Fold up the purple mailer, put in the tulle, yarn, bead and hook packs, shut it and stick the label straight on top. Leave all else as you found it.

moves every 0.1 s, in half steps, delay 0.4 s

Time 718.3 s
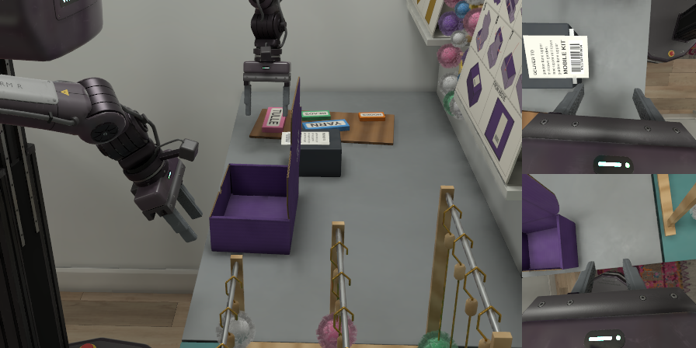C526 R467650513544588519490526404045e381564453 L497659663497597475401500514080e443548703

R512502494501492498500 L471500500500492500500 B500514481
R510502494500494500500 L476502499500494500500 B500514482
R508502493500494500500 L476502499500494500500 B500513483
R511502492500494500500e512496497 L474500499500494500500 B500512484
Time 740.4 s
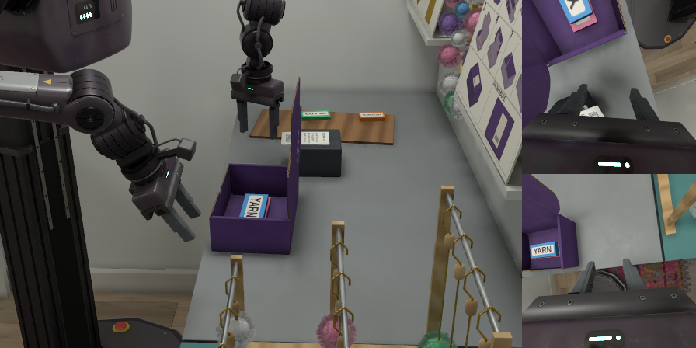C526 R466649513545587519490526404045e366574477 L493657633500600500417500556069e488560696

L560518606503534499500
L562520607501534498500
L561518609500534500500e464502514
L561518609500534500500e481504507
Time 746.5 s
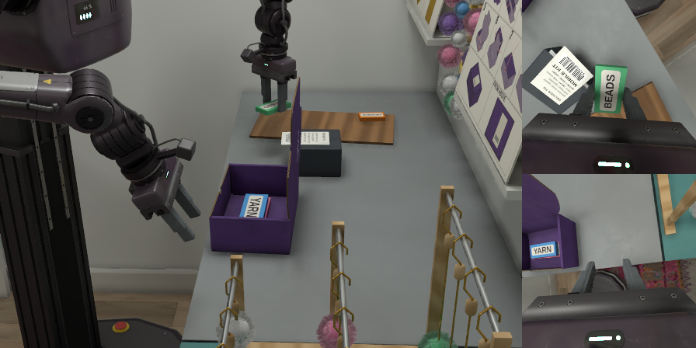C526 R466649513545587519490526404045e366574477 L500655662501600500431500572044e463559717

L492508365500468500500
L494508364498468499500
L497508363497468501500e547508394
L496508365499468502500e535510390
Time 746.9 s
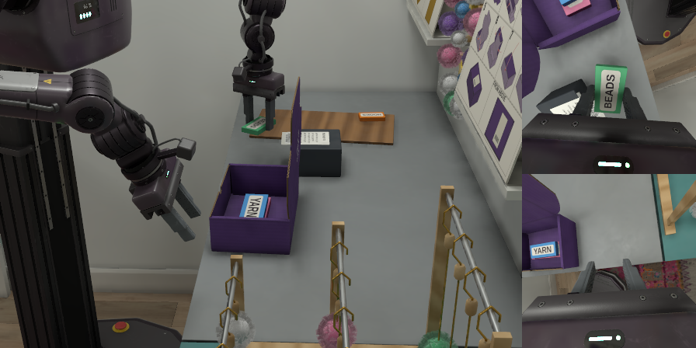C526 R466650513545587519490526404045e366574477 L493656634500600500414500551044e484559700

L497514368500470500500e521518391
L495528380500472500500e509522402
L497558423498482499500e499532442
L499584469e494542484
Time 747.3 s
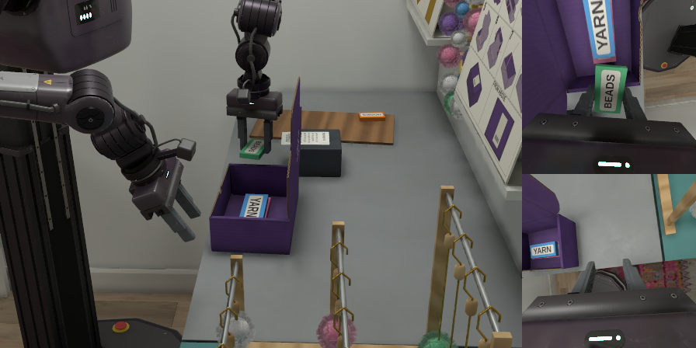C526 R466649513545587519490526404045e366574477 L491657604500600500404500528044e500562672

L503582495e494536504
L504566502500500500517
L503538499
hold
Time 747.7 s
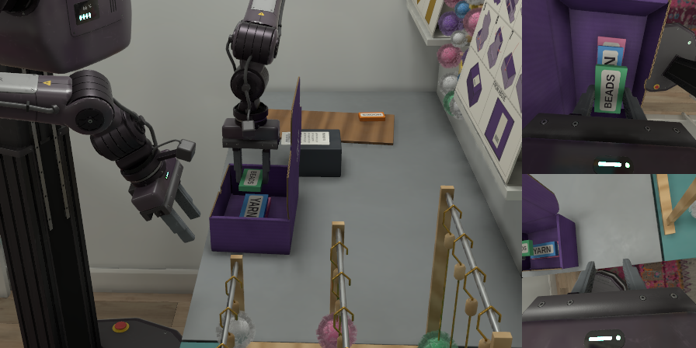C526 R466650513545587519490526404045e366574477 L489666583500600500401500512044e503568647

hold
hold
hold
hold
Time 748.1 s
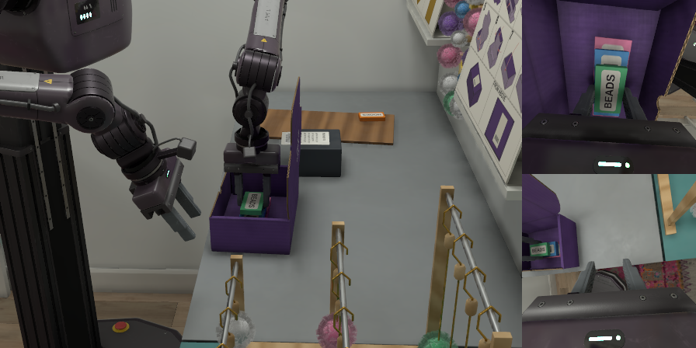C526 R466649514545587519490526404045e366574477 L490678583500600500401500511044e501575644

hold
R502504496
hold
hold
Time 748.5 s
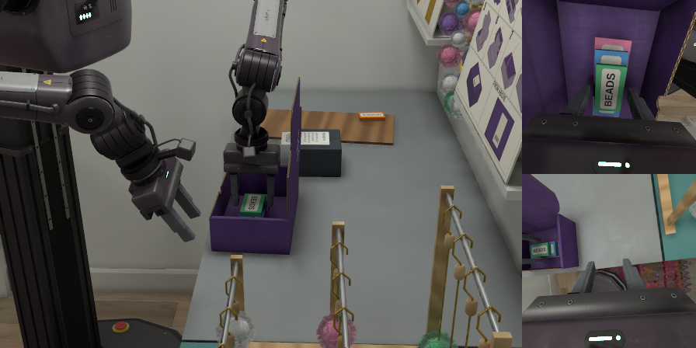C526 R466649513545587519490526404045e366574477 L490677583500600500401500512061e501575644

hold
hold
L503506499
hold
hold
L502504496
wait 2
L503448499
